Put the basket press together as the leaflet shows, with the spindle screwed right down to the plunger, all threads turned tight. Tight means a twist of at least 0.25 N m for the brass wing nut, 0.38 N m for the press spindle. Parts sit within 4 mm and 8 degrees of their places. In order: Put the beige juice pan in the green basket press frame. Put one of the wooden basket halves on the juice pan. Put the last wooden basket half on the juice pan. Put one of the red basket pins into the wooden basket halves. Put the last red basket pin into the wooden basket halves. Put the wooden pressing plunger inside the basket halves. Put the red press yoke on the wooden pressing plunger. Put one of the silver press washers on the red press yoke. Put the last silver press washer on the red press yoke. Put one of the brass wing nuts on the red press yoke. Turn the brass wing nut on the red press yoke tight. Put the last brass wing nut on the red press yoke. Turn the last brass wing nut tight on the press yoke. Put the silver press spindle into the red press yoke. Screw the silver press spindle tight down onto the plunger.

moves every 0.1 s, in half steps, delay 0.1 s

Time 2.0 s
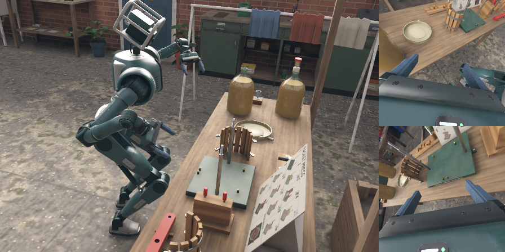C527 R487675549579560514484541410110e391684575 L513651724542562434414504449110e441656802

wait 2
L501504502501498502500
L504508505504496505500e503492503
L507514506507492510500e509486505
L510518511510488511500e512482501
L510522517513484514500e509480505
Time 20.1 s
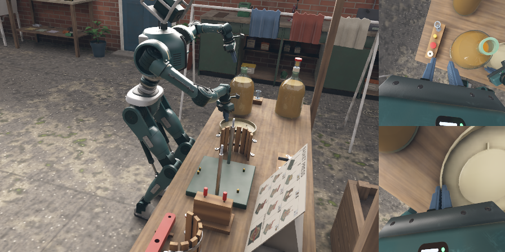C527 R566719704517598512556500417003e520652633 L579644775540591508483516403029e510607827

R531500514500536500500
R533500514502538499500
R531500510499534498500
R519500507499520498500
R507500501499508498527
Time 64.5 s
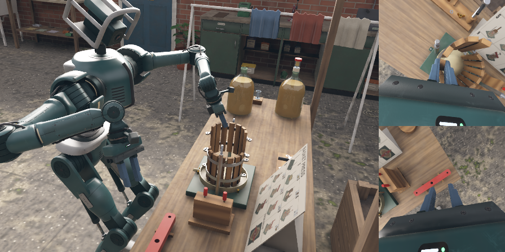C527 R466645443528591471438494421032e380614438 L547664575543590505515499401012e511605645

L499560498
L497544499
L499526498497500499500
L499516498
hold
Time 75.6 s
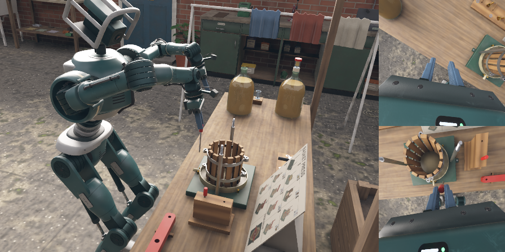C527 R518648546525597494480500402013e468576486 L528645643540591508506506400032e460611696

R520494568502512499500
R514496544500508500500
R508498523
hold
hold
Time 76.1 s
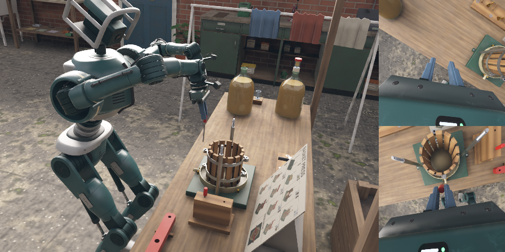C527 R522647562524597492470499405013e473578503 L528645643540591508506506400032e460611696

hold
hold
R507518492498500496500
R513536485497500495500
R512532488
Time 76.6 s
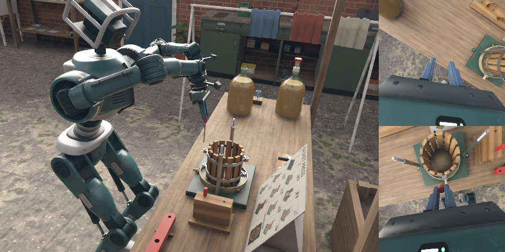C527 R523648562525596492470500404013e473578502 L528645643540591508506506400032e460611696

R507518492499500498500
R505508496
hold
hold
hold
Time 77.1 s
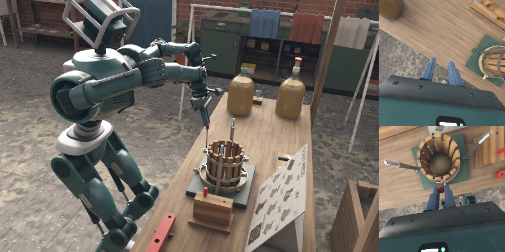C527 R525653560527596491470499404013e474580502 L528645643540591508506506400032e460611696

R500502500
R500506500
R500510500
R500510500
R500510500
R500510500
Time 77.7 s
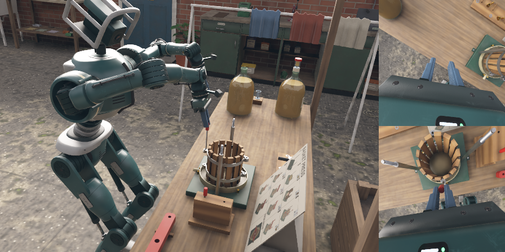C527 R525655560527596491470499404013e474581502 L528645643540591508506506400032e460611696

R498510501
R498510501
R498510501
R500510500
R500508500
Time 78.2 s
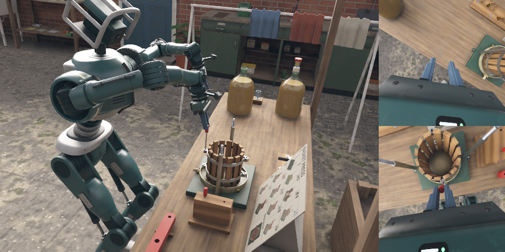C527 R525658560527596491470499404013e475582502 L528645643540591508506506400032e460611696

R500508500
R500508500
hold
hold
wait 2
R500518500
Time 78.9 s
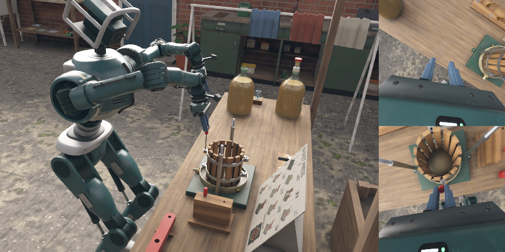C527 R525659560527596491470499404013e475583502 L528645643540591508506506400032e460611696

R500538500
R500546500
R500544500
R500544500e506516508
R500544500
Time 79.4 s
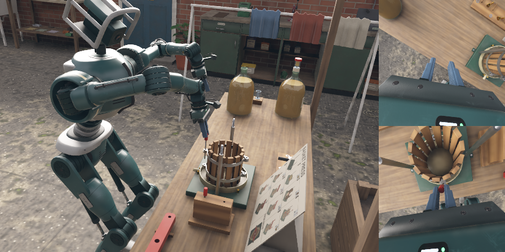C527 R525668560527596491470499404013e477588503 L528645643540591508506506400032e460611696

R500540500
R500536500
R500526500
R498518501
hold
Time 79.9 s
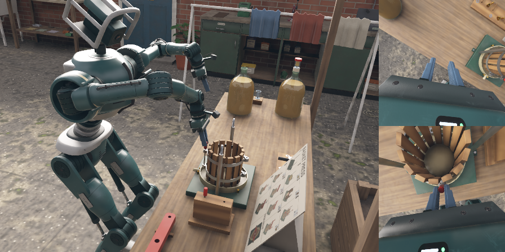C527 R525678560527596491470499405013e479592505 L528645643540591508506506400032e460611696

hold
hold
R500500500500500500500
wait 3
R500500500500500500514
hold
hold
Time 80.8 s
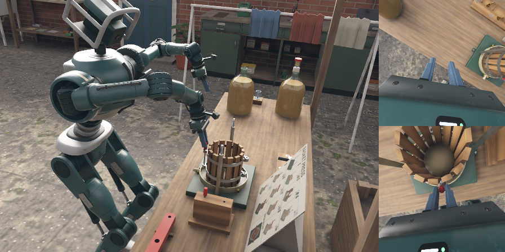C527 R525679560528596491470499405020e479593505 L528645643540591508506506400032e460611696

hold
hold
hold
R500470500 L491508471498506501504
R497438495500502500500 L482514438499512503500
R487426471500504500500 L476518414499518503500
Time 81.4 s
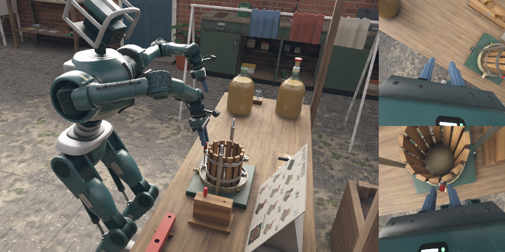C527 R525675560528596491470499405027e478591505 L527646639540592506503505400036e461611695

R473428446497506499500 L474520402499520503500
R461442425497508499500 L473522398498520505500
R455460413497508499500 L471522399498520505500
R453472403497508499500 L470524397498522505500e579476446
R451478404497510499500 L471522399499522503500
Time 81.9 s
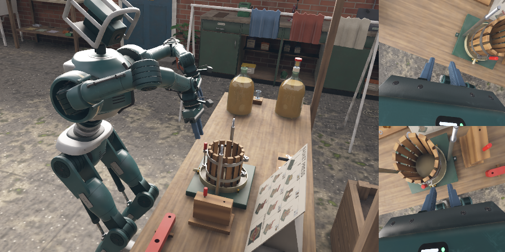C527 R516659542529595487464498407027e470578489 L520652612537593498484505401036e479606687

R451482404497510499500e442472423 L471522399499522503500
R450486402497508499500e436478424 L470524397498522505500
R449488400497508499500e431486422 L473522398498520505500
R450488402497508499500e425492424 L473522398500520504500
R449486405497508499500 L471522399499522503500
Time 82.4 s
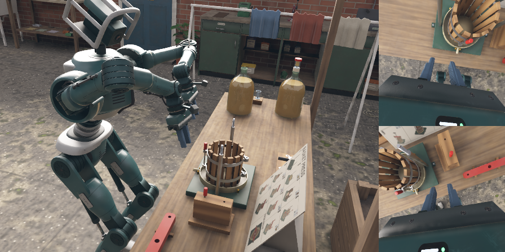C527 R502654515530594483457498410027e453571468 L512658584532594491465503406036e501602665

R449486405497508499500 L471524399499522503500
R449488405497510499500e409526427 L471522399500520504500
R451488404497510499500e405546427 L471522399500520504500
R452486405497508499500e400564432 L472522401499522503500
R451486404496508500500e393570440 L471522399499522503500
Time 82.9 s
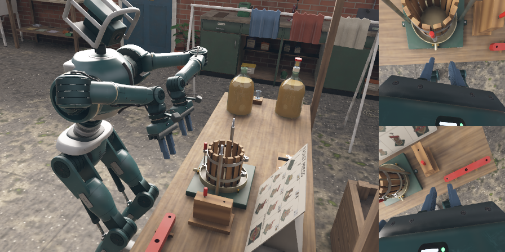C527 R489650489530593479450497414027e429577447 L504665556526595486447502415036e513603637

R453488403496508500500e393576455 L471522399500520504500
R453486403496508500500 L471522399500520504500
R453486403497508499500 L472522401500522504500
R450486402497508499500 L472520407499520503500e485514410
R453486403495508498500 L478514429501516502500
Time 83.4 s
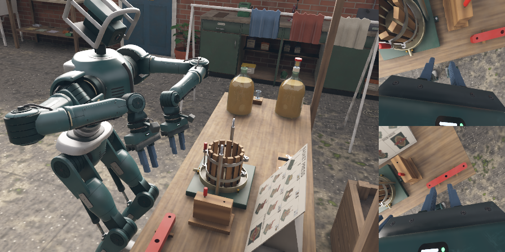C527 R475647462529592475444496418027e399598436 L496671528519596482431500428036e514608609

R455486408495508498500 L486510451501510502500
R465490428497508499500 L496506478498504501500
R476492449 L499502494
R489496476498502501500
hold
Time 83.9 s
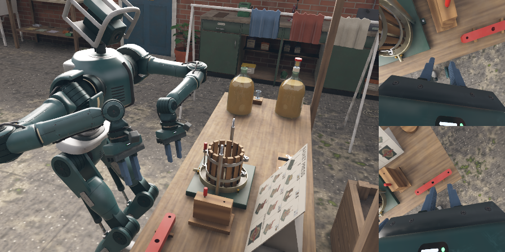C527 R466644443529591472439495421027e381613438 L494673519517597481427500432036e512610598

hold
hold
hold
B501500500
B507496500
B519490501
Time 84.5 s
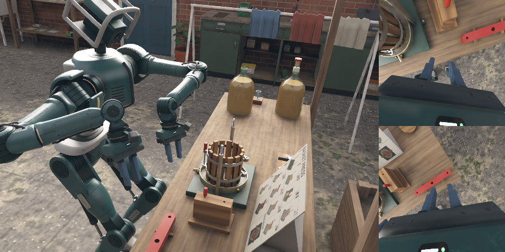C527 R466644443529591471439494421027e381614438 L494673519517597481427500432036e512610598

B533483501
B544478501
R503502497 B550475501
B551474502
B548476502
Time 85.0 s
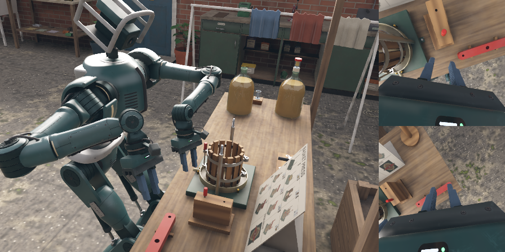C527 R483644426529591471439494421027e396614423 L511673503518597481427500432036e526610584

B541479501
B529485501
B516491501
hold
hold
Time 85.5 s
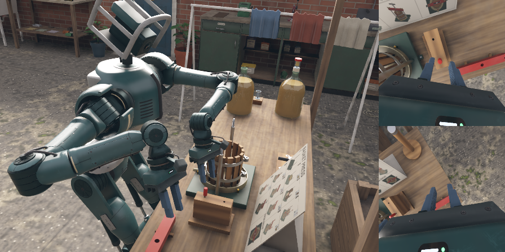C527 R498644413529592472439494421027e412614408 L525673490517597481427500431036e542610570

hold
hold
L502500499
hold
hold
hold
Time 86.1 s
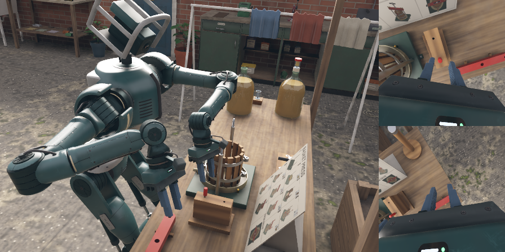C527 R497644414529591471439494421027e412614408 L525673490518597481427500431036e542610570

L500504504
L501508506
L500508504
hold
hold
hold
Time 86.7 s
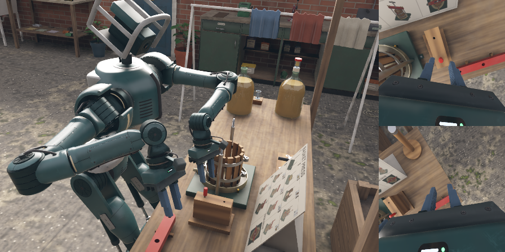C527 R497644414529591471439494421027e412614408 L525674491518597481427500431036e542611571

hold
L500510500502512499500
L500520500502522499500
L498526501500528500500
L498532501500532500500
L497540499500526500500
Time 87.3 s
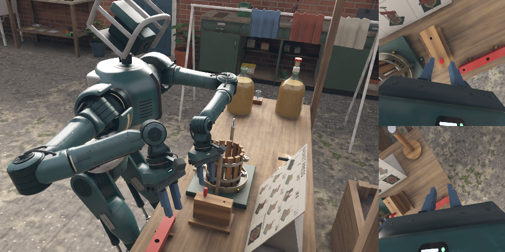C527 R497644414529591471439494421027e412614408 L525679491515597479417500444036e542612572

L497546499501514502500
L500538500
L500526500500502500500
L500514500
hold
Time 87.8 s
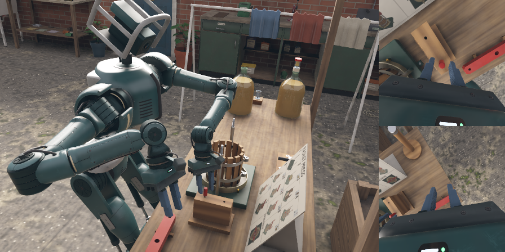C527 R497644414529591471439494421027e412614408 L524688491512597478412500453036e542618572

L500500500
L500498500500500500464
hold
L500500500
hold
